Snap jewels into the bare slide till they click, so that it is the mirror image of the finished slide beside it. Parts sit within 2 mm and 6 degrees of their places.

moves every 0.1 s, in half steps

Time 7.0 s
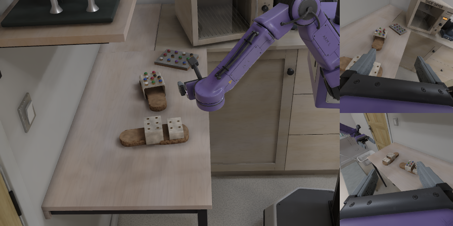C537 R541662672437531429425498566094e646688723 L507694549486538591598491519094e578627531

hold
B500500504
B500500514
B500500528
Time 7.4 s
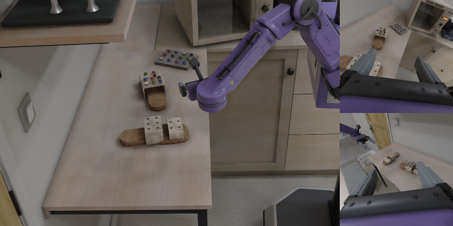C537 R539662671438531428424498564094e645688723 L508694547484538591597491521094e579627530

R498500496 L500500496 B500500543
B500500556
B500500567
R500498496 B500500575
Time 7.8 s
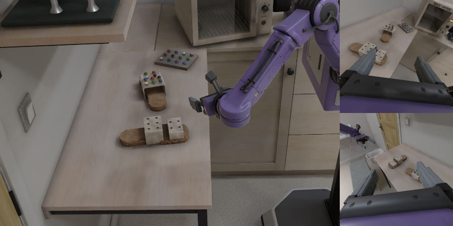C537 R527662652450531419414498551094e626688721 L516694525470538587593491536094e588627521

L501500497 B500500580
R501498497 B500500582
R499500498 B500500582
L502500499 B500500579
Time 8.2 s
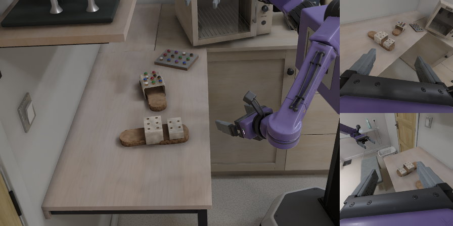C537 R515662624470531410405498531094e596688713 L534694497451538578582491556094e604627510

R500500500 B500500573
B500500564
B500500553
R502500504 L499498503 B500500540
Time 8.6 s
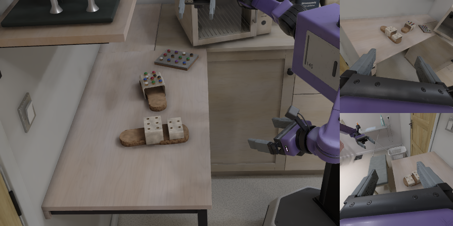C537 R511662601486532406401498514094e574688702 L551694479438538569572491569094e619627503

B500500526
R500500504 L497500503 B500500512
R501500506 L496500506
hold
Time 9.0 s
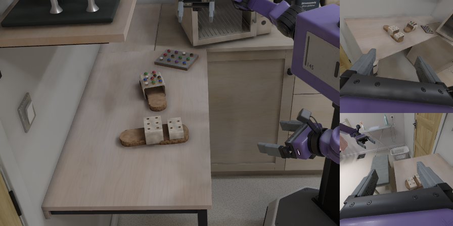C537 R511662597489531406401498511094e568688699 L554694477436538567569491572094e623627502

L499500503
hold
L501500497
R499500498
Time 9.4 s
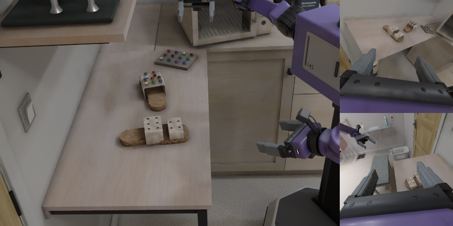C537 R511662597489531406401498511094e569688699 L554694477436538567569491572094e623627502

hold
hold
R497510512501508497460
R496522524504518494460
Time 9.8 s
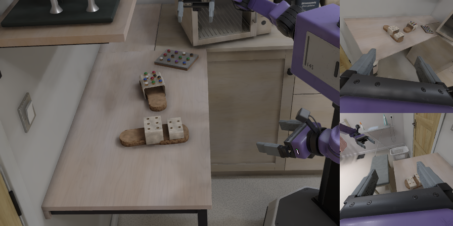C537 R510663598487532406401498513079e569689699 L554694477436538567569491571094e622627502

R490536540507532492460
R488546550508540490462
R485552558508544490500
R485556558509544487500
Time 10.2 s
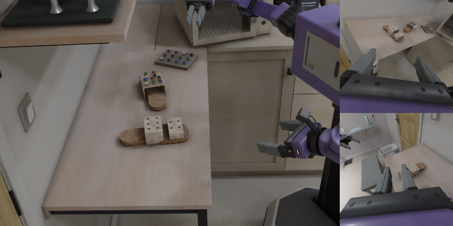C537 R508671607468537413407503536026e575698701 L554694477436538567569491571094e623627502

R485556558509544487500
R485556558509544487500
R487554561510546489500
R487554561510546489500
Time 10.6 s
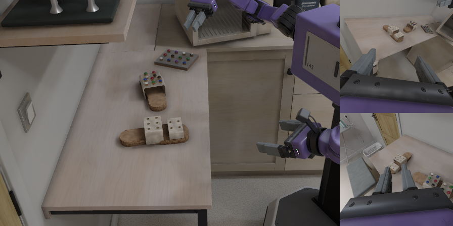C537 R506680616451544424418507557026e583706702 L554694477436538567569491571094e623627502

R487554561509546487500
R487556561509544487500
R489556562509544487500
R489556562511544486500
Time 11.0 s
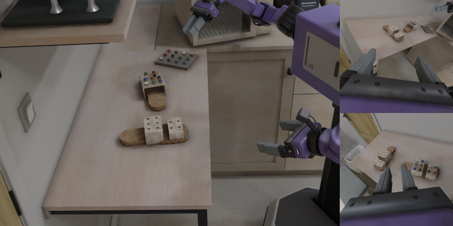C537 R503691628435552445440509580026e590710703 L554694477436538567569491571094e623627502

R489554562511546486500
R490554564510546489500
R492554563510546489500
R492556563509544487500
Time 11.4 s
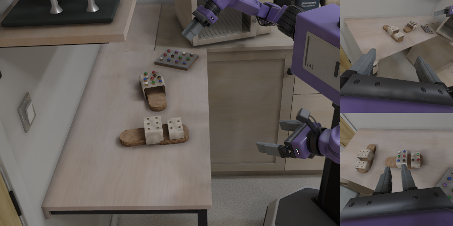C537 R502700639427560468465507593026e596711703 L554694477436538567569491571094e623627502

R494554562509544487500
R493554565509544487500
R495554564509546487500
R496552562509544487500
